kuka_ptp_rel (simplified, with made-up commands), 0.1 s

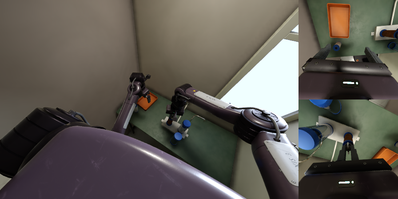R joints 72 1 -104 62 -69 -9 -46, 482 25 165, 0 0 -100, -29 96 0, 14. L joints 6 -1 7 104 11 -101 -35, 496 271 245, 15 -5 -99, -30 -95 0, 110. Torso joints 930. Base. Camera 122 34 850, 51 25 -82, 45 -89 0

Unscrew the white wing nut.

R: PTP_REL {A1 1.43, A2 -0.43, A3 -2.52, A4 0.67, A5 1.47, A6 1.97, A7 -10.51}
R: GRIP(0.0)
